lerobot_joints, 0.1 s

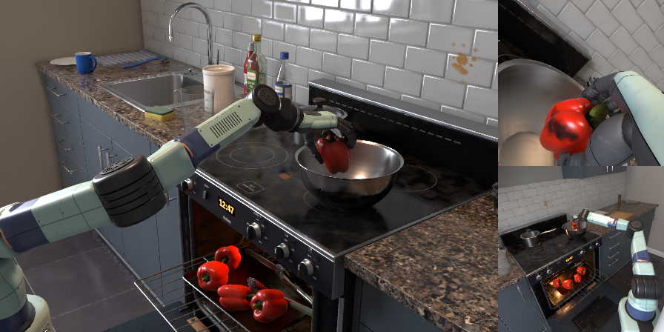R joints 4 66 90 65 69 -49 -135, 701 416 675, 42 19 -89, 76 46 45, 62, tips 16 9 124, 21 85 125, 5 88 125, -12 82 122, -27 84 109. Camera 729 -832 1151, -17 91 -39, 98 18 -1
{"j1.pos": 3.8, "j2.pos": 66.4, "j3.pos": 89.7, "j4.pos": 65.3, "j5.pos": 68.7, "j6.pos": -48.9, "j7.pos": -134.5, "grip.pos": 64, "thumb_x.pos": 15.8, "thumb_y.pos": 9.3, "thumb_z.pos": 124.5, "index_x.pos": 20.6, "index_y.pos": 84.7, "index_z.pos": 125.2, "middle_x.pos": 4.5, "middle_y.pos": 87.8, "middle_z.pos": 125.2, "ring_x.pos": -12.3, "ring_y.pos": 81.9, "ring_z.pos": 121.6, "little_x.pos": -27.3, "little_y.pos": 83.8, "little_z.pos": 108.9}

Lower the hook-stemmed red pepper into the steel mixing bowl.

{"j1.pos": -1.0, "j2.pos": 70.4, "j3.pos": 87.7, "j4.pos": 57.7, "j5.pos": 70.0, "j6.pos": -48.9, "j7.pos": -139.5, "grip.pos": 49, "thumb_x.pos": 16.6, "thumb_y.pos": 26.3, "thumb_z.pos": 123.2, "index_x.pos": 21.0, "index_y.pos": 75.5, "index_z.pos": 125.4, "middle_x.pos": 4.1, "middle_y.pos": 81.6, "middle_z.pos": 124.4, "ring_x.pos": -12.3, "ring_y.pos": 81.7, "ring_z.pos": 121.6, "little_x.pos": -27.3, "little_y.pos": 83.7, "little_z.pos": 108.9}
